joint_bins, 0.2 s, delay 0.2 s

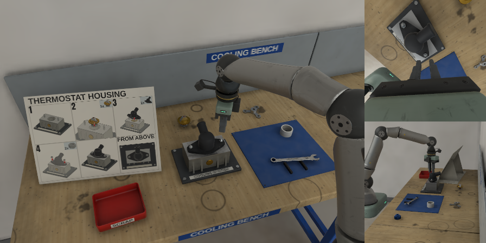R joints -23 17 -4 90 1 73 138, 513 164 1012, 0 0 -100, 87 -49 0, 21. Torso joints 402. Camera -142 477 1657, 73 -19 -66, -26 -96 -1

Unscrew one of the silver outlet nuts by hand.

128 131 128 138 128 115 127 42 128
